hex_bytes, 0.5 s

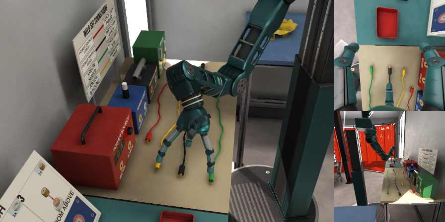R 16 756 728, -21 94 -26, -78 0 63, 148, tips 0 -84 153, 73 42 153, -73 42 153. Base. Camera 943, -3 62 78, 100 5 0

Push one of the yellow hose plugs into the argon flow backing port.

67692D7B371382A92C22C80089C8017717AB80288F7AA802800800800
